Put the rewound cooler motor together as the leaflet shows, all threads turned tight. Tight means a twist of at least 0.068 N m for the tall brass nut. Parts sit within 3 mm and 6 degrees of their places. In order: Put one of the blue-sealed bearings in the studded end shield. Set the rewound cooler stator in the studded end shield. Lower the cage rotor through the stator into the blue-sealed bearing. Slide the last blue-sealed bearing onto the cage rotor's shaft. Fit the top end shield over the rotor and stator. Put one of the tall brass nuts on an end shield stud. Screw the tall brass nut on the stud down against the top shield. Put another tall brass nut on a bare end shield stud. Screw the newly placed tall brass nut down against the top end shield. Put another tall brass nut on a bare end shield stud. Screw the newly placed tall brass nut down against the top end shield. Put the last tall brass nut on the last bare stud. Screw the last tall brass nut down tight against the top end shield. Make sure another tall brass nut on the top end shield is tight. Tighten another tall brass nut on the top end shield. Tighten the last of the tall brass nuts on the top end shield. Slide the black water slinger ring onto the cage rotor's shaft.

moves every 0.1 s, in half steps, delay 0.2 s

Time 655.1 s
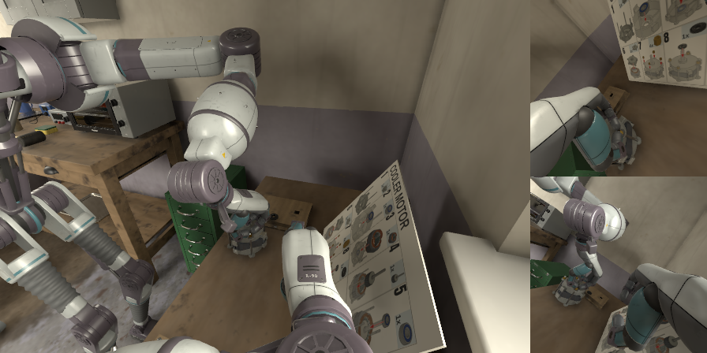C531 R510592325507582556510443582019t524531633i525586635m508554593e399575263 L483613370490598515419500442000t524456633i528431635m509446588e480510448

L501500504498626500500e476450609
L501500504498620500500t501492496i501507497m500499497e470458614
L501500504496610503500t501494497i501505497
L498500502496572503500t500498499i500502499m500500501
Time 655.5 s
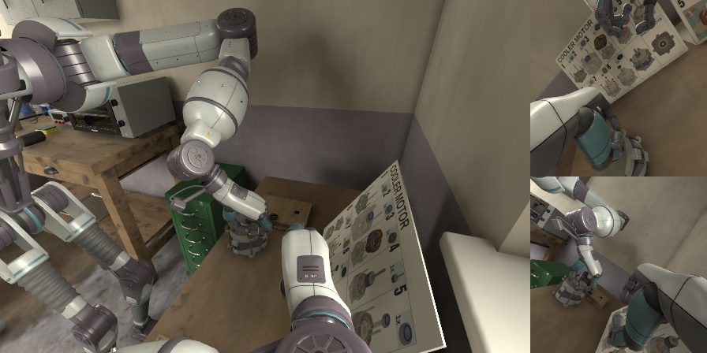C531 R510592325507582556510443582019t524531633i525586635m508554593e399576262 L484613370503598518401500516000t524455633i528431635m509446583e477499465

Lt499501500i500501500e488506540
L498502500498492500500t499503501i500500499e498544527
L498502500498466500500t500503501e503574520
L498502502498430502500t500503500i500499499
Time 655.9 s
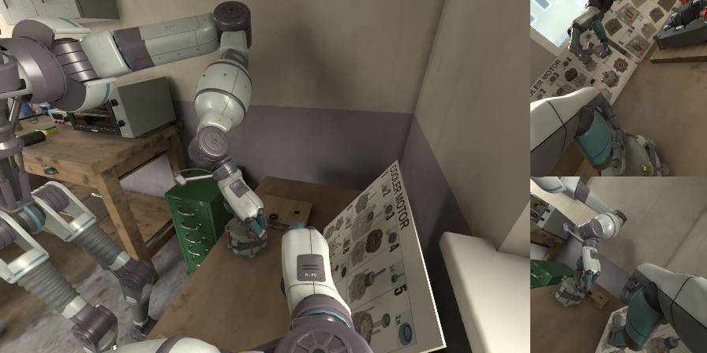C531 R510592325507582556510443582019t524531633i525586635m508554593e399575262 L485612370513598513430500571000t524454633i527430636m509446582e473495478

L498502502500398500500t500504500i500497500e528558427
L498502498500378500500t500503500i500497500e532546390
L497500496502374498500t500501500i500496500m500500502e528544385
L497500496504374499500i500498500m500500506e520540390
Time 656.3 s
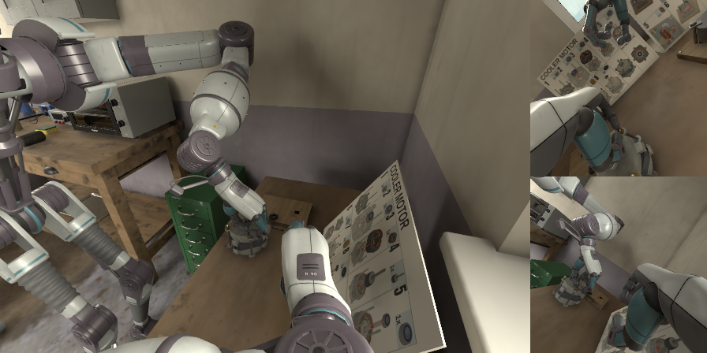C531 R510592325507582556510443582019t524531633i525586635m508554593e399575262 L485613371507599515411500545000t524457633i527428635m509446583e475508475

L498500498504376499500m500500507e515522395
L498502498504376499500m500500506e510500404
L499500496504376499500m500500504e506480416
L499496496504412499500
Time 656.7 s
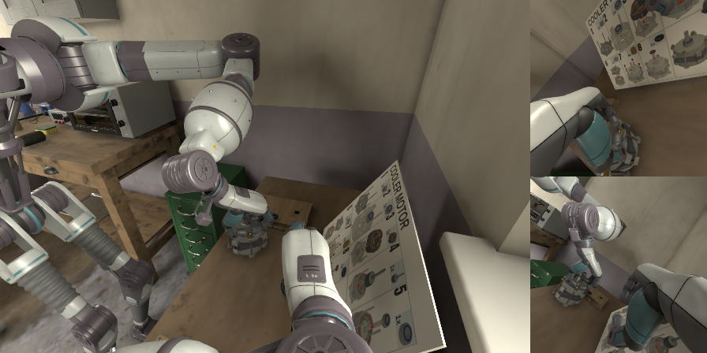C531 R510592325507582556510443582019t524531633i525586635m508554593e399575262 L483613371491599514413499451003t524459633i527425635m509446588e480515454

L500496498504460501500e502494471
L498500500502490502500
hold
hold
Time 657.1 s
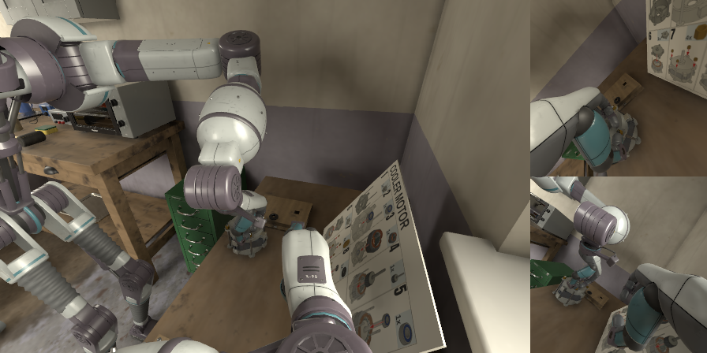C531 R510592325507582556510443582019t524531633i525586635m508554593e399575262 L483613370485599507455500411003t524459633i527425635m509446592e480513444

Lt501499500i500501500e499490492
L498502498500498500500t500495500i500504500e499482490
Lt500495500i500505500e500476484
L498502500500500500500t500496500i500505500
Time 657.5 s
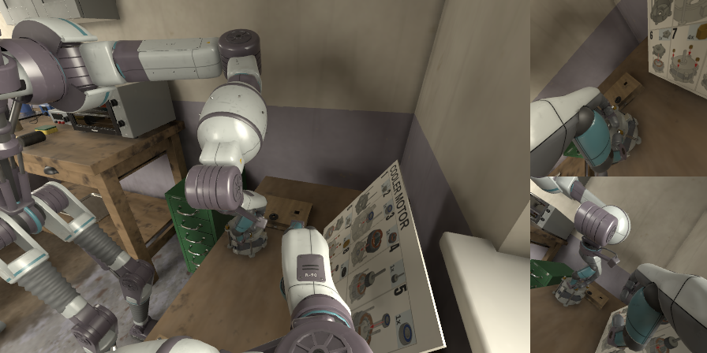C531 R510592325507582556510443582019t524531633i525586635m508554593e399576262 L482613370484598508456500410003t524459633i527425635m509446592e481512443

Lt500497500i500505500e499488496
L500498500500502500500t500501500i500501500
L500500500500514500500t501498498i501502498m500500499
L500502500500534500500t501497497i501503497m500500497
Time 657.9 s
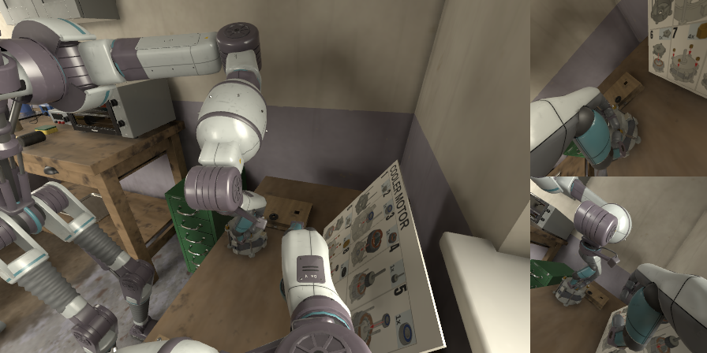C531 R510592325507582556510443582019t524531633i525586635m508554593e399576262 L482613370484598507457500410000t524454633i527429635m509446592e480509441

L502500502500572500500t501495498i501504499m500501496
L502500502500606500500i501505498m500500496
L500500502500622500500t501494498m500500496
L500500502498626500500i501506497m500500496e490450572
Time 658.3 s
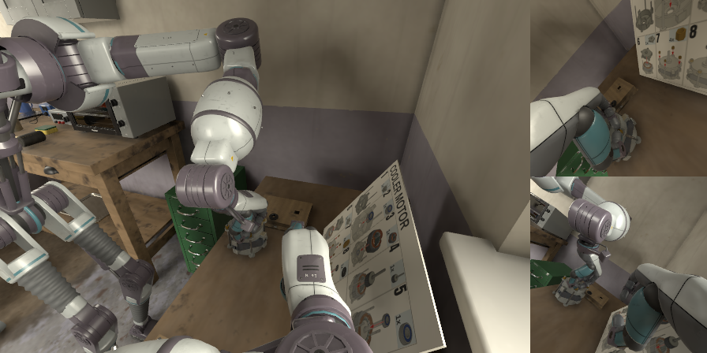C531 R510592325507582556510443582019t524531633i525586635m508554593e399575263 L483613370487598511435500424000t524455633i527430635m509446589e480506442

L503500504498626500500t501493497i501507497m500500496e485446589
L502500502498626500500m500500496e479452602
L500500502498624500500e473456607
L500500502496616503500t501494497i501506497m500500498
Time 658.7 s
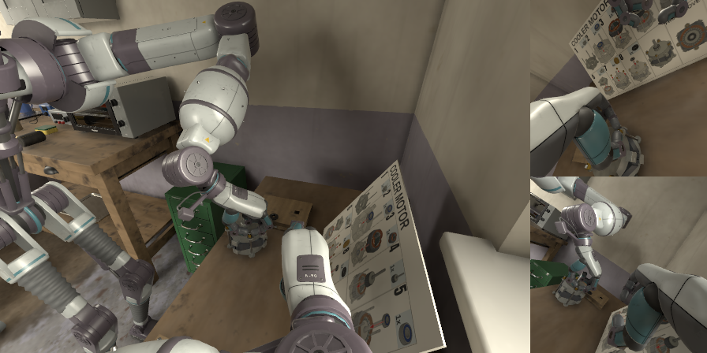C531 R510592325507582556510443582019t524531633i525586635m508554593e399576262 L484613370498598518401500490000t524454633i528429635m509446585e478496455

L499500504496578503500t500498499i500502499m500500501
Lt500501500i500501500e488504544
L500502502498494500500i500500499e498540531
L500502500498468502500t500503500i500500499m500500501e505568519
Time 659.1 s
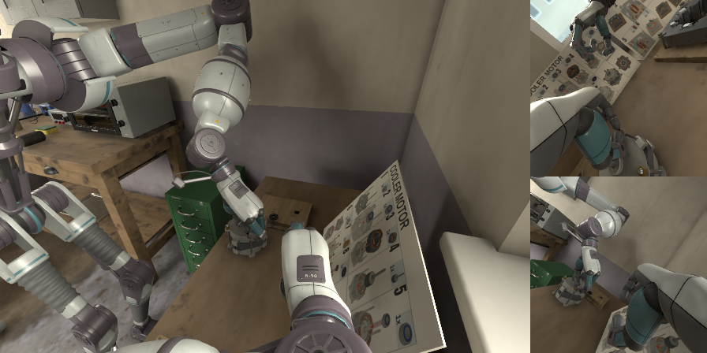C531 R510592325507582556510443582019t524531633i525586635m508554593e399576262 L485613370513598513428500570000t524454633i527429636m509446582e474489473

L500500502498432500500i500499499
L497508505500400502500t500504500i500497500m500500503e527566433
L498500498502380500500i500496500m500500505e530550401
L497502496502374500500m500500505e526550389
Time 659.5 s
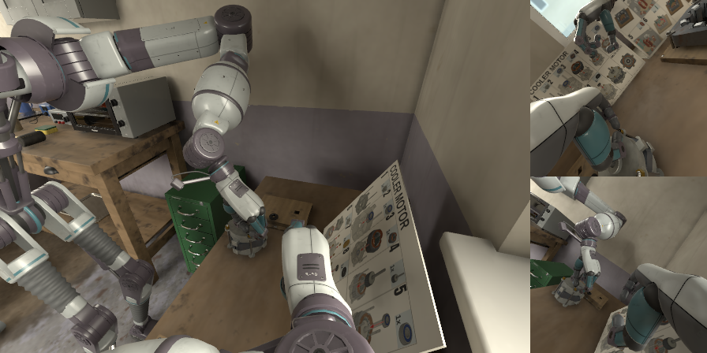C531 R510592325507582556510443582019t524531633i525586635m508554593e399575262 L485613371509599514416500554000t524456633i527428635m509446583e474499475

L497502496504372497500i499499500m500500505e520544390
L498502498504372499500t500498500i499501500m500499505e514544403
L498498498504372499500t500494500i500505500e508536418
L496502499504374501500e504542443
